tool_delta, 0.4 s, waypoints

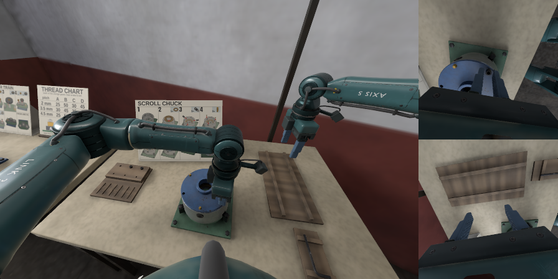R 283 321 386, 0 100 0, -6 0 -100, 71. L 42 394 236, 1 100 1, -25 1 -97, 20. Base. Camera 522, 0 60 80, 100 0 0

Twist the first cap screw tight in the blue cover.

R500500500500500500500 L500500500500499391500 B500500500
